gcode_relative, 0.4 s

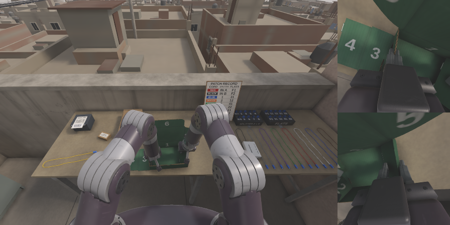R 490 -103 59, 30 6 -95, 5 -100 -5, 33. L 485 98 44, 50 12 -86, 26 -96 2, 3. Base. Camera 24 -1 840, 72 -1 -69, -1 -100 0

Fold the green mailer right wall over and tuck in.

T1 G91 G1 X9.2 Y-5.9 Z-14.2 A1.0 B-13.4 C-0.5 S19.4
T2 G91 G1 X0.1 Y-0.3 Z-0.4 A0.4 B0.1 C0.2 S0.0
